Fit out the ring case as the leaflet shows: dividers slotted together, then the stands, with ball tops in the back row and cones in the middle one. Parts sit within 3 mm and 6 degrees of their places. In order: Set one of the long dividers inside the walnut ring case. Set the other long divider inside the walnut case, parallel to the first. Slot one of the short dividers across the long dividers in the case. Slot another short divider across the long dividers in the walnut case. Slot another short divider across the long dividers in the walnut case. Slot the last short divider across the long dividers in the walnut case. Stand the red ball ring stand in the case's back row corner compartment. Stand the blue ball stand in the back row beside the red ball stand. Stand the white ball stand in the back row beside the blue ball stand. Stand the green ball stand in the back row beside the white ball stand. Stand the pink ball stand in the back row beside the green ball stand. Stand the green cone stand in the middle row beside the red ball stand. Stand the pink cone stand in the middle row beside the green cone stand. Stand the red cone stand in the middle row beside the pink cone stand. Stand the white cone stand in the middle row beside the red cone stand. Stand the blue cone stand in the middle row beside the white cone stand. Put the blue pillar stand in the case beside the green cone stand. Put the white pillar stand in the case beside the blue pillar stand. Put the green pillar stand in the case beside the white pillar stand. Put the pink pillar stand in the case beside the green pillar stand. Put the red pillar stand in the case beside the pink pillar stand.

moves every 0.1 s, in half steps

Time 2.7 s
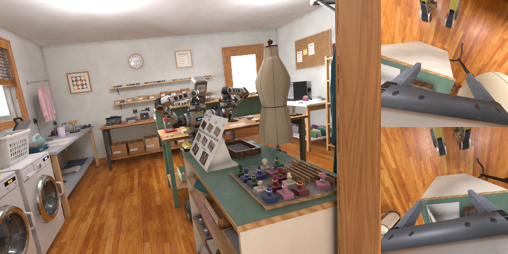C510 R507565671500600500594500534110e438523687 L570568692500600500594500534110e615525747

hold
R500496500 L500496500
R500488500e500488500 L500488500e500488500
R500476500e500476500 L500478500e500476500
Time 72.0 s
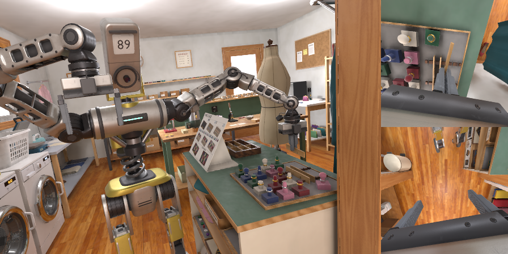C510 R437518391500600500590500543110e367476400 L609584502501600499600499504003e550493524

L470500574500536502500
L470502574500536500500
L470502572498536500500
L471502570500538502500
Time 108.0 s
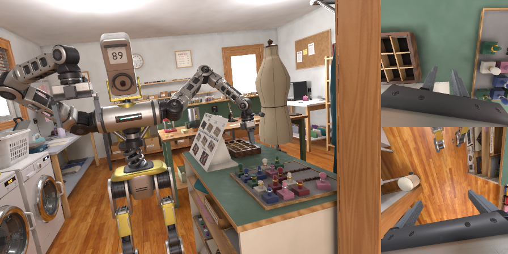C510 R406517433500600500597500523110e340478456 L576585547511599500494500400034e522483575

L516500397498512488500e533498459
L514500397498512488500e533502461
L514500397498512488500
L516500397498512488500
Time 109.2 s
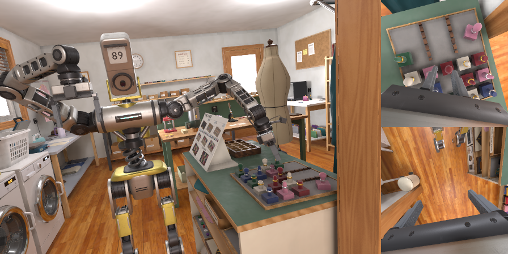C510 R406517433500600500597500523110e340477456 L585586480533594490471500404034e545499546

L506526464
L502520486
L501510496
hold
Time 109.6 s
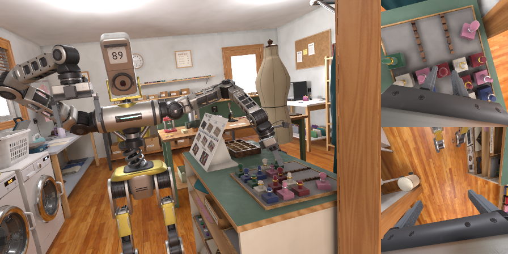C510 R406517433500600500597500523110e340477456 L586590477533594490470500404034e548506544

hold
hold
L500512500500502500500
L502526498500504500500
L502538498500504500500
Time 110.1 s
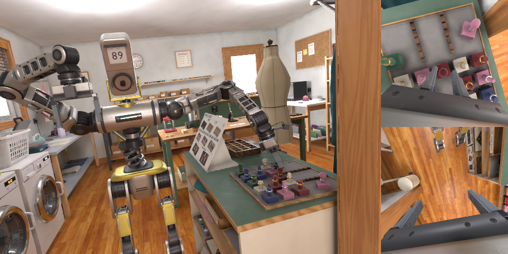C510 R406517433500600500597500523110e340477456 L586593477533594489469500405034e548509544

L500544500
L500536500500502500500
L500522500
L500508500
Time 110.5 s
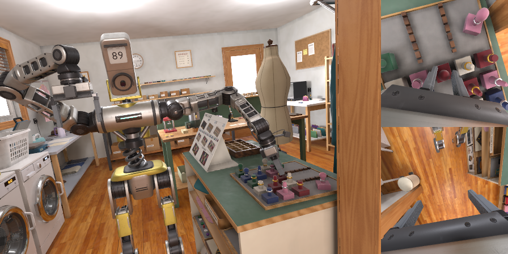C510 R406517433500600500597500523110e340477456 L586600477532594489467500405034e549516544

hold
L500500500
hold
L500500500500500500466
hold
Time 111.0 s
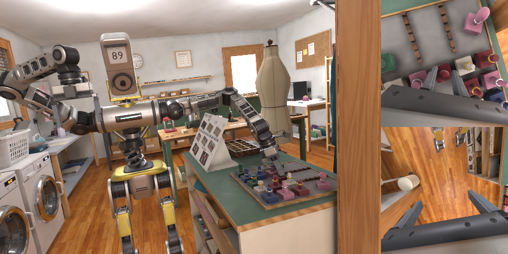C510 R406517433500600500597500523110e340477456 L586600477533594489467500405026e549516544

hold
hold
L500498500
L500480500
L500456500
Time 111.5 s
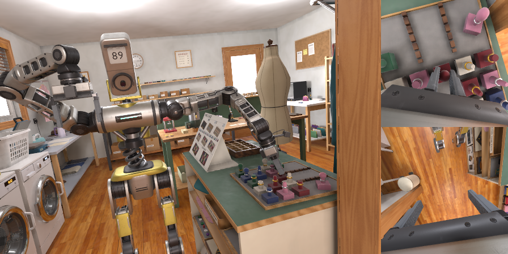C510 R406517433500600500597500523110e340478456 L586599477532594489468500405023e549514544

L499428506
L497412518
L497422546500496500500
L494444576500490500500
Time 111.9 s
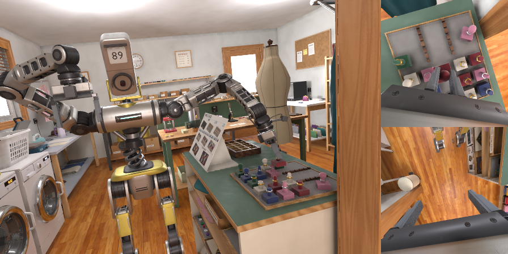C510 R406517433500600500597500523110e340477456 L586582482533594489469500405023e544496547

L495470596502482502500
L493490604502474502500
L493498604500468500500
L493500604500464500500
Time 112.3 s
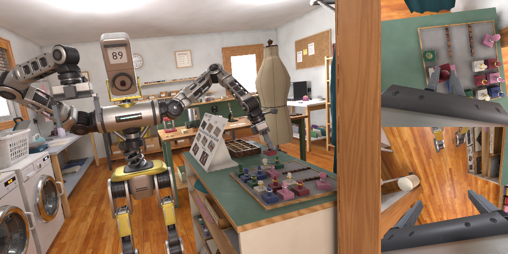C510 R406517433500600500597500523110e340477456 L584578504534594495487499401023e534483556

L491500604502464500500
L491500604502464500500
L493500604500464500500
L493500604500464500500
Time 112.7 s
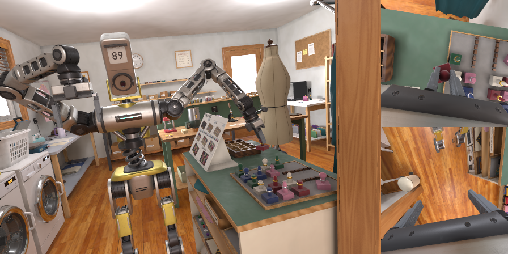C510 R406517433500600500597500523110e340477456 L583578527534594504515499401023e527476561

L491500604502464500500
L491500604502464500500
L492500602500464500500
L491500604500464500500e477498527
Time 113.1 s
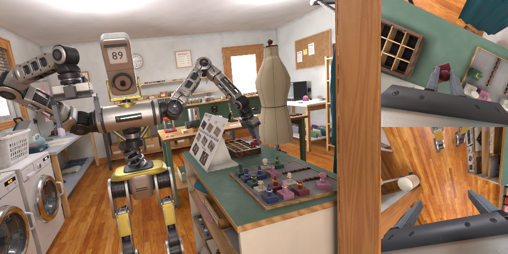C510 R406517433500600500597500523110e340477456 L581578551532594514542499409023e521473565

L491500604500464500500e479502529
L491498604502464500500e482504525
L490500604502464502500
L490500604500464500500
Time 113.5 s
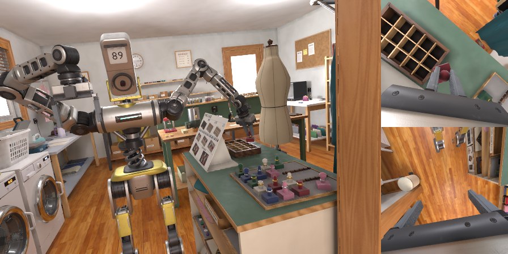C510 R406517433500600500597500523110e340478456 L579578574526594522565500424023e516474572

L492498602500464500500
L492498602502464500500
L490500602502464500500
L490500602500464500500
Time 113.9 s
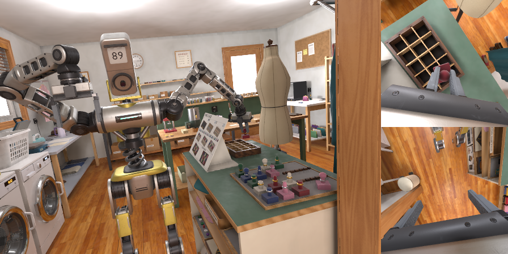C510 R406517433500600500597500523110e340478456 L577578597519594528584500445023e514477577

L490500604500466500500
L490500604502468500500e503526521
L490504604502476500500
L490510600500482500500
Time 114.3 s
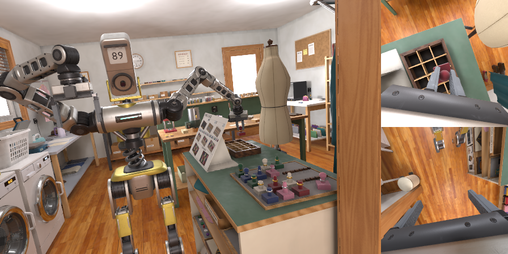C510 R406517433500600500597500523110e340478456 L575578620511594532594500466023e514484584

L492530588
L495550572
L498554540502500500500
L500542512
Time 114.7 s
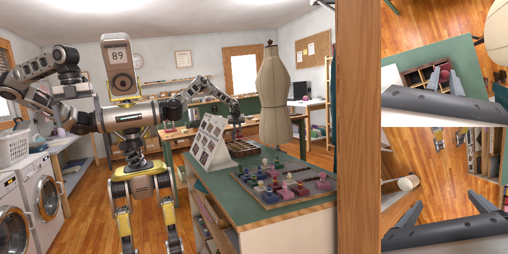C510 R406517433500600500597500523110e340478456 L574588635510594532596500471023e515496591

L502524500
hold
hold
hold
hold
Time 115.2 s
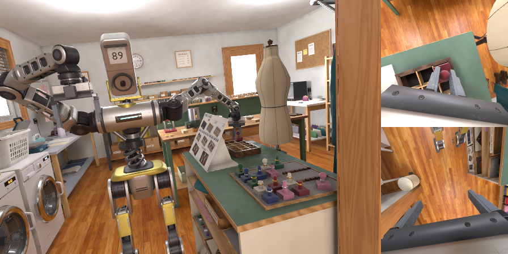C510 R406517433500600500597500523110e340478456 L574591635510594533596500471023e516498591

L500502500500498500500
L498506502
L500510502502498500500
L500510500
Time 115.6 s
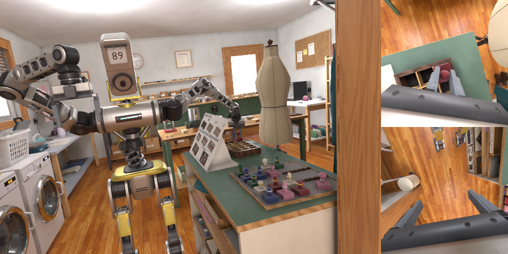C510 R406517433500600500597500523110e340478456 L574592636509594533596500472023e517498590

L500510500
L498510500
L500510500
L500510500
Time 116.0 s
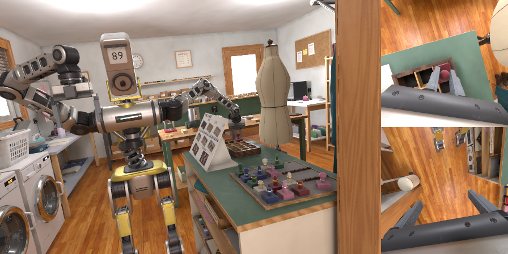C510 R406517433500600500597500523110e340478456 L574595636509594534596501472023e517500590

L500510500
L500510500
L500510500
L500510500
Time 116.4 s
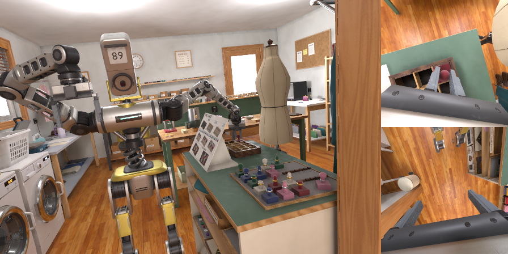C510 R406517433500600500597500523110e340478456 L574597636509594534596501472023e518501590

L500510500
L500510500
L500510500
L500508500
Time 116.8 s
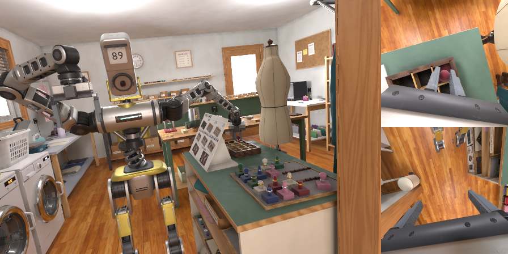C510 R406517433500600500597500523110e340478456 L574599636509594534596500472023e519503591

L500506500
hold
hold
L500504500498500502511
hold
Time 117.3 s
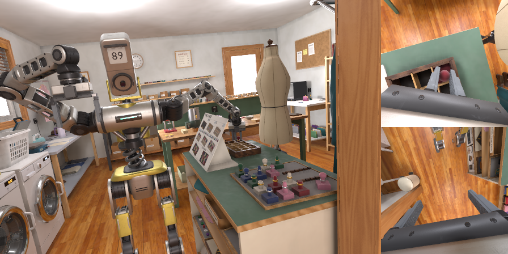C510 R406517433500600500597500523110e340478456 L574599636509594533596501472025e519503591

L500502500500500500500
hold
L500496500
L500478500
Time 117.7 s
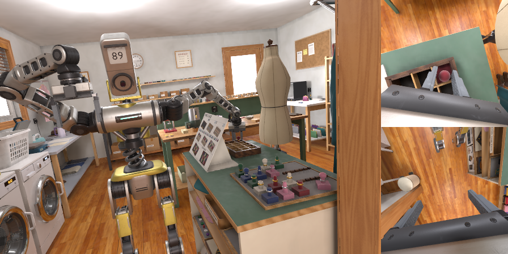C510 R406517433500600500597500523110e340478456 L574599636509594533596501472034e519503591

L501456496
L500438474e483450489
L500434447
L502454421498502502500
